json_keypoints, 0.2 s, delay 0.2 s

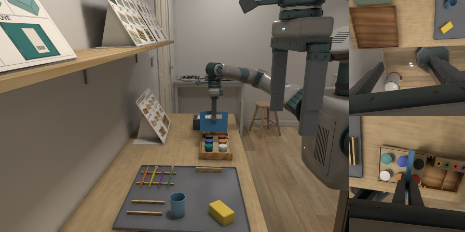R 420 -494 187, 0 1 -100, -10 -100 -1, 8. L 395 395 477, 0 0 -100, 0 -100 0, 128. Base. Camera 594 861 627, 3 -95 -30, -100 -2 -4
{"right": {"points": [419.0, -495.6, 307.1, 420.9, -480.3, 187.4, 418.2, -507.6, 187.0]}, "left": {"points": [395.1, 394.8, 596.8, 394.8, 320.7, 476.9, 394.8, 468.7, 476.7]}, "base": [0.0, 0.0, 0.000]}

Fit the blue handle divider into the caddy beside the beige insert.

{"right": {"points": [399.9, -582.4, 256.3, 400.3, -572.5, 136.3, 398.2, -592.4, 136.3]}, "left": {"points": [395.2, 394.4, 596.8, 394.9, 320.4, 476.8, 394.9, 468.4, 476.8]}, "base": [0.0, -0.1, 0.000]}
